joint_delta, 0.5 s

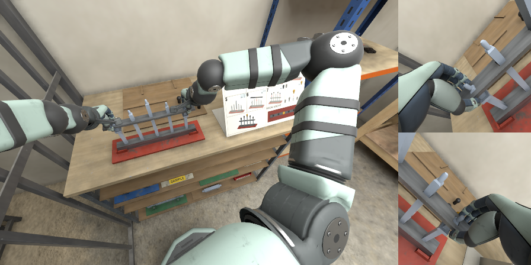R joints 136 43 53 119 62 19 -7, 533 -223 163, 16 3 -99, 97 -20 15, 25, tips 12 19 105, 17 57 105, 2 57 105, -10 57 102. L joints 146 -5 18 101 6 1 2, 591 47 162, 14 -8 -99, -97 21 -15, 25, tips 12 -19 104, 18 -56 105, 3 -57 105, -11 -57 102. Torso joints 698. Base. Head -30 52. Camera 121 -40 575, 53 -31 -79, -50 -86 0

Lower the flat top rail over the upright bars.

R486498492505490520505485t502520494i500491498m500495498r500497499 L486497498504500518501485t502480494i499510497m500505498r501504499 B500500500
